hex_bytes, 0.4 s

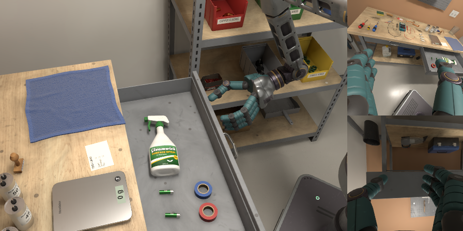R 219 1122 1038, -87 39 -30, 33 0 -94, 119, tips 0 -75 232, 37 72 234, 0 73 235, -37 73 234. L 497 708 120, -87 49 -4, -19 -26 95, 202, tips 0 120 232, 37 -117 234, 0 -117 234, -37 -117 234. Camera 1142, 1 75 66, 100 -2 0

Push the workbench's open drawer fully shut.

7FB7FF8247FE8007FF67D8008008008008008008008008008008008007FD7FA7F88028007FF000800800800800800800800800800800800800
